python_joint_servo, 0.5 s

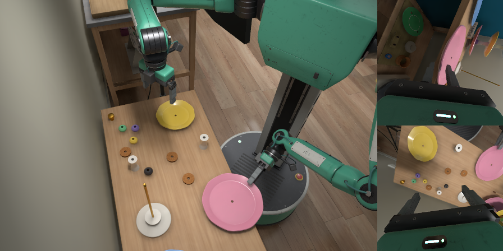R joints 77 67 -73 122 -91 97 -126, 476 -328 350, 0 0 -100, 0 100 0, 110. L joints 45 24 -122 110 -28 -92 26, 393 55 19, 86 -10 -51, 50 -6 86, 30. Torso joints 744. Base. Camera 956 170 1051, -48 -37 -79, -62 79 1
right.servo_j([1.352, 1.172, -1.269, 2.125, -1.590, 1.699, -2.203])
right.gripper.move(0.110)
left.servo_j([0.791, 0.412, -2.128, 1.918, -0.480, -1.599, 0.451])
left.gripper.move(0.030)
torso.move(0.744)
base.move(0.000, 0.000, 0.000)

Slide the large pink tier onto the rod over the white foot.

left.servo_j([0.770, 0.381, -2.139, 1.807, -0.597, -1.604, 0.500])
